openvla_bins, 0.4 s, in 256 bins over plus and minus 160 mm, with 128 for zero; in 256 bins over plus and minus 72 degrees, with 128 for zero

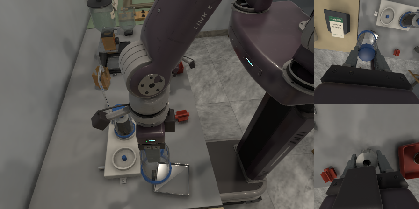R 32 -113 935, -30 64 71, -7 -75 65, 59. L -8 96 448, 4 65 75, -4 -75 66, 46. Base. Camera 709, -5 -65 -76

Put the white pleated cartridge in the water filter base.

128 128 129 128 128 128 113 128 128 128 128 128 128 98 128 128 128
